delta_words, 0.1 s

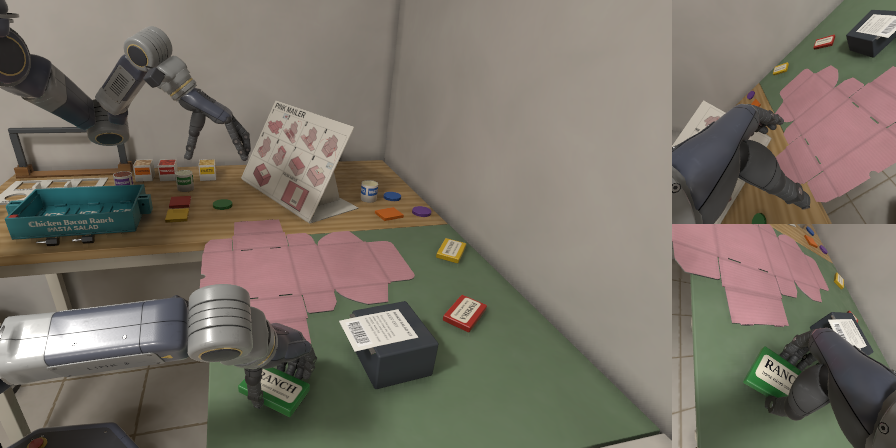R -75 511 458, 0 100 0, 44 0 90, 53, tips 16 12 125, 21 80 125, 4 81 125, -13 80 121, -28 78 109. L -246 289 875, 0 100 0, -99 0 -14, 96, tips 15 12 123, 21 -106 124, 4 -106 125, -13 -107 122, -28 -104 102. Base. Camera 554, 2 45 89, 100 -4 0

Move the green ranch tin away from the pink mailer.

R right 13 near 27 cw 15 close 15t500519498i500490499m500495499r500497500l500500500 L right 0 tipaway 0 B500500500
